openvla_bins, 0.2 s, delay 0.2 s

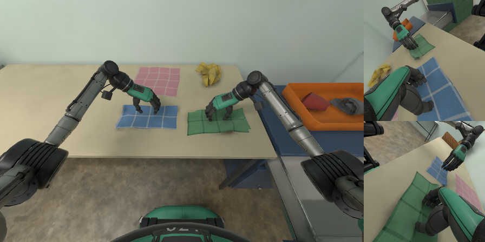R 166 -13 622, 0 61 79, -100 1 -1, 50, tips 15 15 124, 21 79 126, 4 79 125, -12 80 122, -28 81 109. L -156 -45 616, 0 62 79, -100 0 0, 50, tips 15 -14 124, 21 -79 126, 4 -79 125, -13 -80 122, -27 -82 109. Base. Head 0 45. Camera 1283, 0 -61 -79

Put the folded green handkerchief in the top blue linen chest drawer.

128 131 132 128 128 128 132 128 128 128 128 128 128 128 128 128 128 128 128 128 128 128 128 128 128 128 128 128 133 128 128 128 128 128 128 128 128 128 128 128 128 128 128 128 128 128 128 128 128
